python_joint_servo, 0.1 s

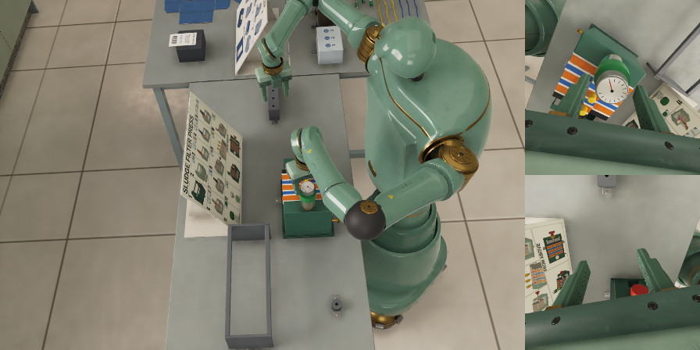R joints 113 77 -107 126 126 -106 -8, 368 -344 238, -1 0 -100, -100 0 1, 63. L joints 111 26 -99 115 131 -99 32, 391 67 266, 0 0 -100, 100 8 0, 58. Torso joints 340. Base. Camera 668 910 1584, -10 -57 -81, -96 27 -7
right.servo_j([1.973, 1.348, -1.861, 2.204, 2.207, -1.856, -0.132])
right.gripper.move(0.063)
left.servo_j([1.941, 0.449, -1.732, 2.005, 2.281, -1.724, 0.565])
left.gripper.move(0.058)
torso.move(0.340)
base.move(0.000, 0.000, 0.000)

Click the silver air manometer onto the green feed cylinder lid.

right.servo_j([1.973, 1.348, -1.861, 2.204, 2.207, -1.856, -0.131])
left.servo_j([2.000, 0.469, -1.716, 2.004, 2.359, -1.754, 0.555])
